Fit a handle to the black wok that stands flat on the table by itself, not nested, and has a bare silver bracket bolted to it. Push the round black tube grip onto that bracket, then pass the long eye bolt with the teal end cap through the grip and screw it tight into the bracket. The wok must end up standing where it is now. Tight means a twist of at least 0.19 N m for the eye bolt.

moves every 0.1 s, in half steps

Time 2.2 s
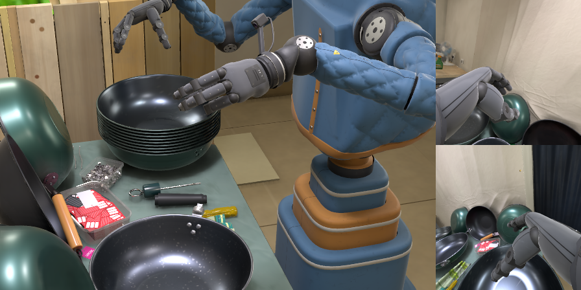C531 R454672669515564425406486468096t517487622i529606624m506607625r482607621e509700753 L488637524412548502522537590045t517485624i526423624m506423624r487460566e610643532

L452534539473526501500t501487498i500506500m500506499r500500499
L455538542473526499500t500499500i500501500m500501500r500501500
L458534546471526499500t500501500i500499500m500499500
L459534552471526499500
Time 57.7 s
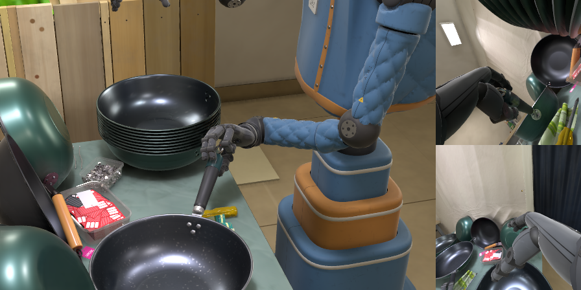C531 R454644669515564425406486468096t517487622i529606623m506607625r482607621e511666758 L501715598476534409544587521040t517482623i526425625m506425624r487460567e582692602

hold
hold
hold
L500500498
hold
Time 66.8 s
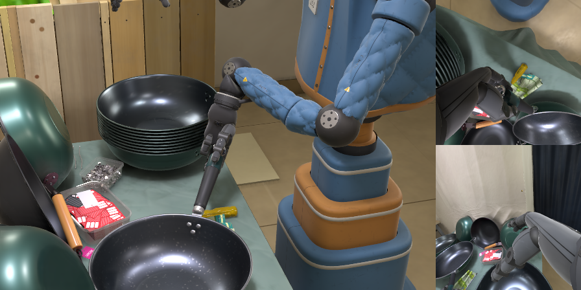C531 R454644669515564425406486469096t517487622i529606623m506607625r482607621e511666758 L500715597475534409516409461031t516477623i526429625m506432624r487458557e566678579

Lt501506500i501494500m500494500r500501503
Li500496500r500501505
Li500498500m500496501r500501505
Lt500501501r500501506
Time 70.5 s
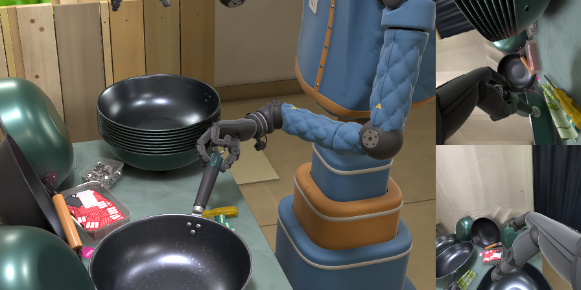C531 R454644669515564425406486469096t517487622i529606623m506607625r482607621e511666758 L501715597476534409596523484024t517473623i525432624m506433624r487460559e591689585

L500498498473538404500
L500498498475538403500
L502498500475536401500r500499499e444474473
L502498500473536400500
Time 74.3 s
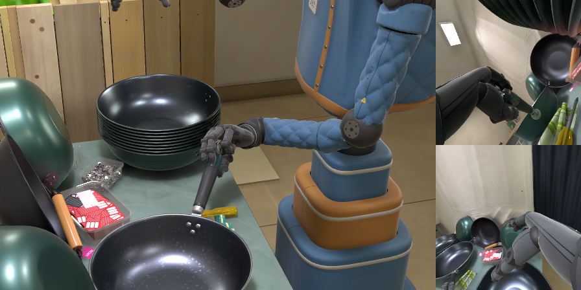C531 R454644669515564425406486468096t517487622i529606623m506607625r482607621e511666758 L500715597476534409545587521041t517482623i526425624m506425624r487460567e584692603

Lt500496500i500503500m500503500
Lt500490500i499509500m500509500
Lt500488500i499511500m500511500
Lt501495500i500502500m500502500
Lt502483495i499507498m500505497r500500498
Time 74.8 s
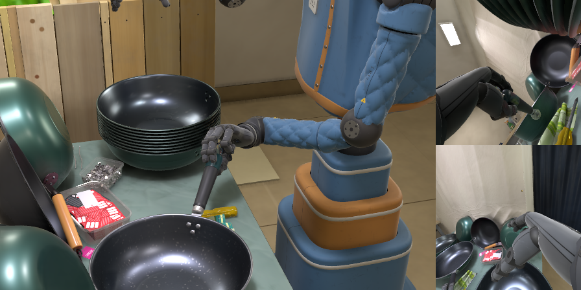C531 R454644669515564425406486468096t517487622i529606623m506607625r482607621e511666758 L500715598476534409545587521028t516476624i526431625m506432625r487460567e584692603

Lt503471490i499513496m500510495r500500497
L502498500497506488500t503474491i499513496
L502498500487520450500t503473491i499516496m500513496r500500497
L502498500477532417500r500500497
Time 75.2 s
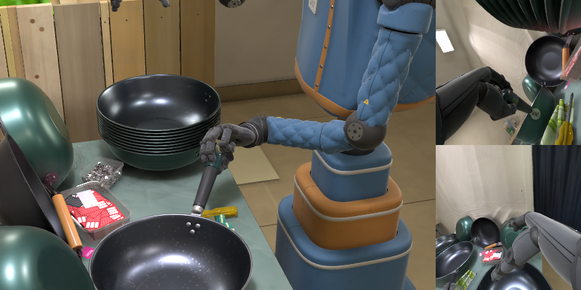C531 R454644669515564425406486468096t517487622i529606623m506607625r482607621e511666758 L500715597476535409560578514025t516473623i526430625m506432624r487460564e587692599

L504498499474536405500t504471489i499518495m500514495e534486423
L504498499473536402500t504467487i498520494m500516494r500500497
L502498500473538402500t505463484i498522493m500518493e503480439
L502498500473538402500r500500497
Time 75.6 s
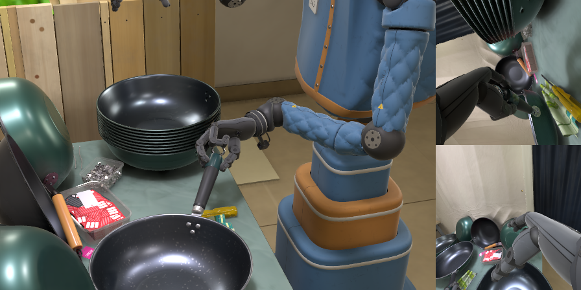C531 R454644669515564425406486469096t517487622i529606623m506607625r482607621e511666758 L500715597476534409597516480025t516473623i526431625m506433624r487460560e592689583

L502498500473536402500t506463483r500499497e463476462
L502498500475536401500m500518492
L502500500475538401500
L502500500475538401500r500499499
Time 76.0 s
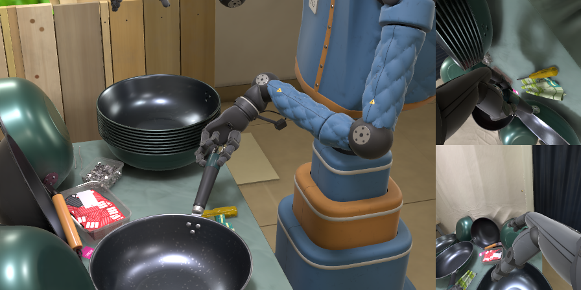C531 R454644669515564425406486469096t517487622i529606623m506607625r482607621e511666758 L500715597475534409578451461024t516472623i526431625m506433624r487459557e582684577

L502500500473536402500
L502498500476530413500
L502498500487516450500
Lt505464485m500517493r500499500
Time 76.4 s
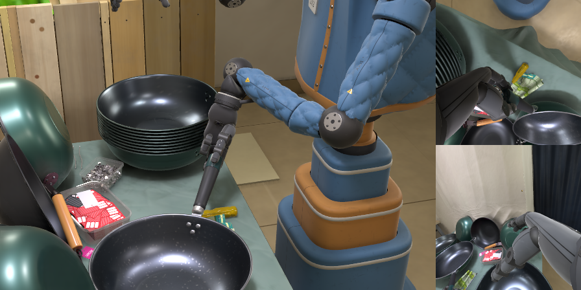C531 R454644669515564425406486468096t517487622i529606623m506607625r482607621e511666758 L500715597475534409517409461024t516473623i526431625m506433624r487458556e567679580

Lt505468487i498520494m500515494
Lt504475491i499516495m500512495r500499499
Lt503479494i499513497m500509497
Lt501492498i500505499m500504499r500501500
Lt500499500i500499500m500499500r500501501
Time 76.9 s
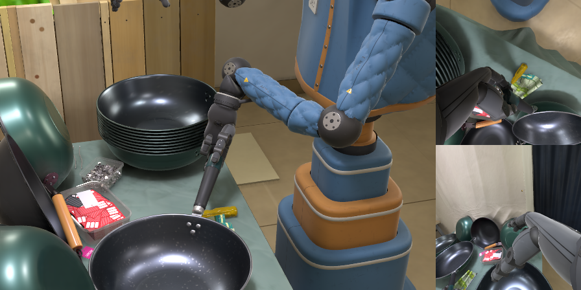C531 R454644669515564425406486468096t517487622i529606623m506607625r482607621e511666758 L500715597475534409517409461027t516475623i526431625m506433624r486457556e567679580

Lt500500499i500498500
Lt500500499i500498500m500498500
Lt500501500i500497500m500497500
Lt500504500i500495500m500494500r500500501
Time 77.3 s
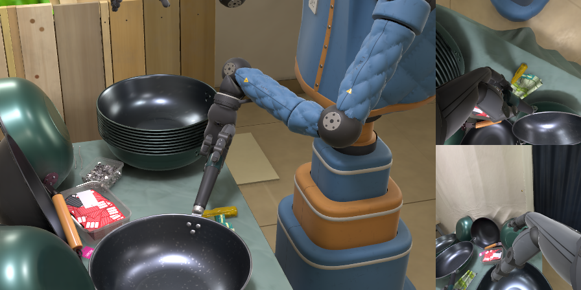C531 R454644669515564425406486468096t517487622i529606623m506607625r482607621e511666758 L500715597475534409516409461033t516478623i526428625m506430624r486458557e567679580

Lt501506500i501495500m500494500r500501505
Lt501506500i500498500r500502506
Lt501503500r500502507
L502498500501498504500t500500501r500501505
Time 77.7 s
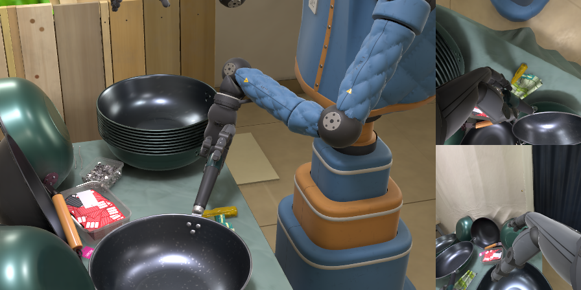C531 R454644669515564425406486468096t517487622i529606623m506607625r482607621e511666758 L500715597475534409516409461042t517483623i526424625m506425624r487460563e567679580

L502498500509486537500t500499500r500500504
L502498500520472578500
L504498499526464595500t500499500
L504496499527464598500e574522492
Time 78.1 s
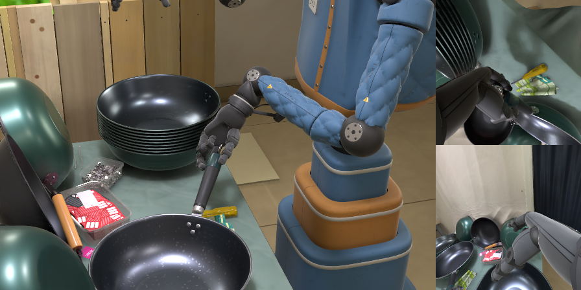C531 R454644669515564425406486468096t517487622i529606623m506607625r482607621e511666758 L500715597476534409562434458041t517482623i526425625m506425624r487460567e579683578

L502496500526464601500
L502498500526464601500
L502498501525464599500e540524537
L500498502525464599500
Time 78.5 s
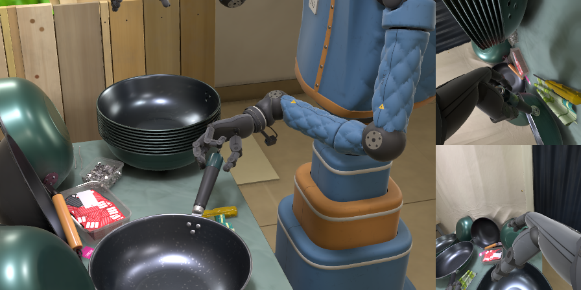C531 R454644669515564425406486468096t517487622i529606623m506607625r482607621e511666758 L501715597476535409597504476041t517482624i526425625m506425624r487460567e592688582

L500498502526464601500e500520558
L502498501525462599500
L502498501525462599500
L502498501524466595500
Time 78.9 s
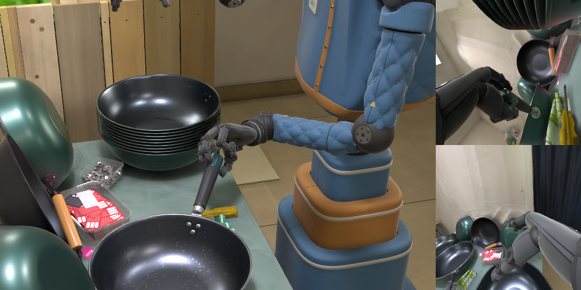C531 R454644669515564425406486468096t517487622i529606623m506607625r482607621e511666758 L500715597476535409568572510041t517482624i526425625m506425624r487460567e589693597

L500496502513478561500
L502496500505492521500
hold
L504498499500500500500
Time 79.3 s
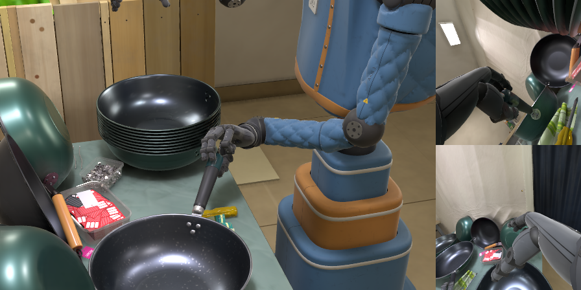C531 R454644669515564425406486468096t517487622i529606623m506607625r482607621e511666758 L501715597475534409545587521041t517482624i526425625m506425624r487460567e585693604

hold
Lt500498500i500503500m500502500
Lt500492500i499508500m500507500
Lt500488500i499512500m500511500
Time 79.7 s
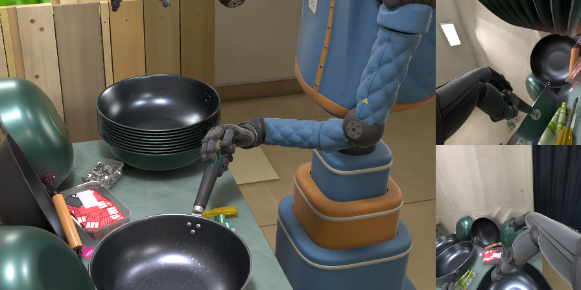C531 R454644669515564425406486469096t517487622i529606623m506607625r482607621e511666758 L500715598475534409545587521032t517478624i526430625m506429624r487460567e585693604

Lt500497500i500502500m500501500
Lt501486496i500506498m500505498r500500498
Lt503474491i499512496m500510496r500500497
L502498500499502496500t504466486i499518494m500515494
L501498498491514463500m500515494r500500497e517498463
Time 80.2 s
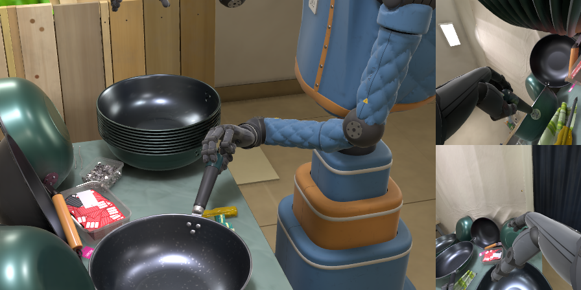C531 R454644669515564425406486468096t517487622i529606623m506607625r482607621e511666758 L500715598475534409546586520025t517473623i525431625m506432624r487460564e585693604

L500498498480528422500t504466486i498521494m500517494r500500497
L501498498476536405500t504464484i498522493m500518493
L504498499473538404500t505463484r500500497e527486427
L502498500473538402500
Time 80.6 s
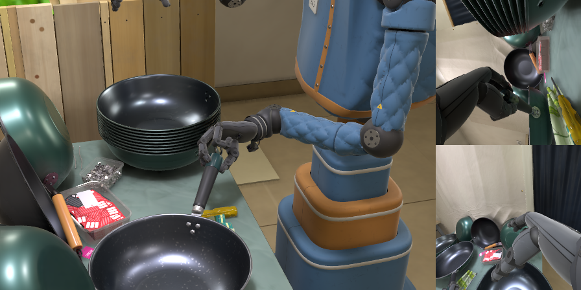C531 R454644669515564425406485468096t517487622i529606623m506607625r482607621e511666758 L500715597476535409587549495024t517473623i525432625m506432624r487460561e593691589

L502498500473538402500r500499497e491480447
L502498500473536402500
L502498500473536402500e449476470
L502498500475538401500t505464484r500499498
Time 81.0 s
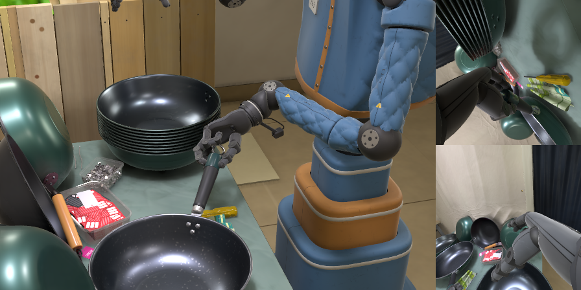C531 R454644669515564425406486469096t517487622i529606624m506607625r482607621e511666758 L500715597476534409586465464024t517473623i525432625m506432624r487459558e587686579

L502498500475538401500
L502500500475536401500
L502500500476534405500
L502498500484522438500
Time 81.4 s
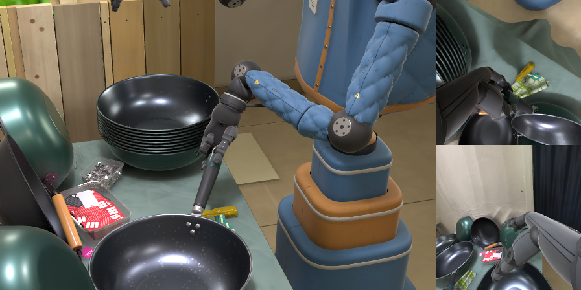C531 R454644669515564425406486468096t517487622i529606623m506607625r482607621e511666758 L500715598474534410526412460024t517473623i525432625m506432624r486458556e570681580

L502498500494506477500
hold
hold
Lt504471489i499517495m500514495r500499500
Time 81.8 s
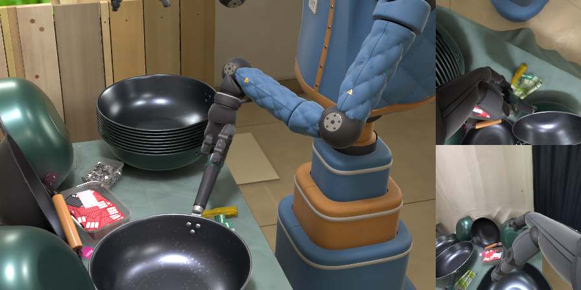C531 R454644669515564425406486468096t517487622i529606623m506607625r482607621e511666758 L500715598475534409516409461025t517473623i525432625m506432624r486457556e568680581

L502498500500500500500t501488497i499506498m500505498r500499500
Lt500501500i500499500m500499500r500501500
Lt500501500r500501500
Lt500501500i500498500m500498500
Lt500501500i500497500m500497500
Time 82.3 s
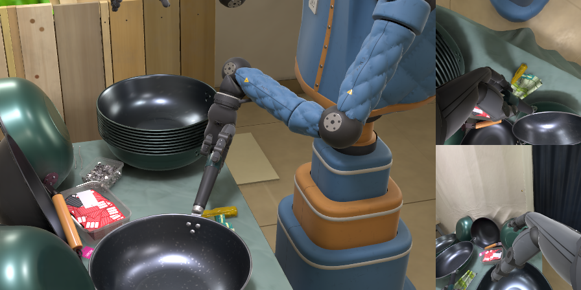C531 R454644669515564425406486468096t517487622i529606623m506607625r482607621e511666758 L500715597475534409516409461030t516477623i526430625m506431624r487458556e568680581

Lt500504500i500495500m500495500r500500501
Lt501507500i500495500m500494500r500501505
Lm500496500
L502498500t500503500r500501505
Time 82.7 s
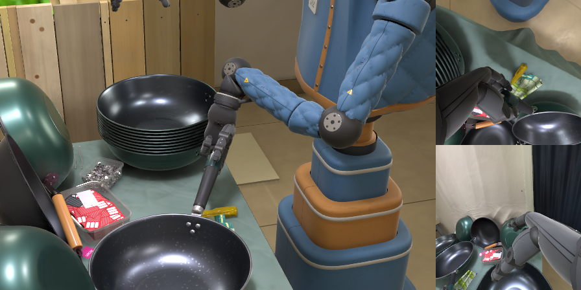C531 R454644669515564425406486468096t517487622i529606623m506607625r482607621e511666758 L500715597475534409516409461042t517483624i526425625m506425624r487459561e568680581

L502498500501498506500r500501506
L502498500510486539500t500499500
L502498500519472576500
L504498499526464595500
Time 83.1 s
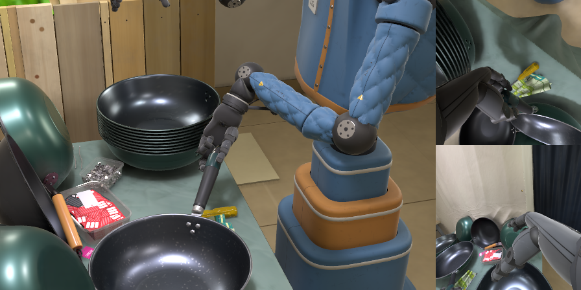C531 R454644669515564425406486468096t517487622i529606623m506607625r482607621e511666758 L500715597476534409546421458041t517482623i526425625m506425624r487460566e575683579

L502498500527464600500r500500501
L502498500525464599500e570522509
L502498501525464599500
L502498501525464599500e540522535
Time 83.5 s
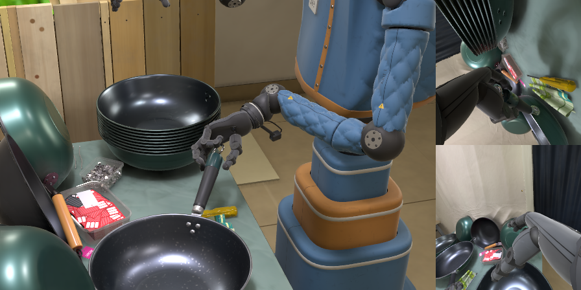C531 R454644669515564425406486468096t517487622i529606623m506607625r482607621e511666758 L500715597476535409596494473041t517482623i526425625m506425624r487460567e591688581

L502498501525464599500
L500498502526464601500e500520558
L503498503526462601500
L503498503525462599500
